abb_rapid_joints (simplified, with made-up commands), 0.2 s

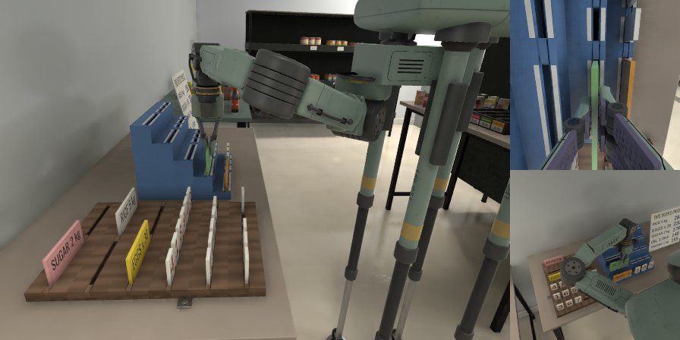R joints -50 107 78 121 70 92 17, 612 -91 102, 0 0 -100, -100 0 0, 5. Torso joints 597. Base. Camera 540 790 400, -6 -92 -38, -100 6 3
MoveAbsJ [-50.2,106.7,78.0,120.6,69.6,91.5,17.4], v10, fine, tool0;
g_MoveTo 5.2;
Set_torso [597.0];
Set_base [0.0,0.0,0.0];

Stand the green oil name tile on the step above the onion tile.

MoveAbsJ [-50.2,106.0,79.2,121.4,70.8,90.6,17.0], v60, fine, tool0;
g_MoveTo 0.0;
